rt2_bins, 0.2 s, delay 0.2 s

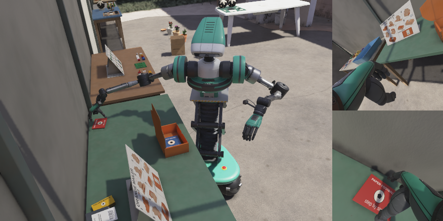R 243 -848 56, -4 12 -99, 27 -96 -12, 96, tips 15 -12 123, 24 105 124, 6 106 125, -10 40 72, -22 38 65. L 493 260 163, 19 -12 -97, -86 45 -22, 47, tips 15 -16 125, 21 -78 126, 4 -78 126, -13 -78 121, -28 -80 109. Base. Camera 1748 128 1122, -82 -23 -53, -22 97 -8

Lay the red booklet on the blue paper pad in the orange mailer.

0 129 126 116 128 128 128 0 128 128 128 128 128 128 128 128 128 128 128 126 129 128 127 128 128 128 128 128 128 132 128 128 128 128 128 128 128 128 128 128 128 128 128 128 128 128 128 128
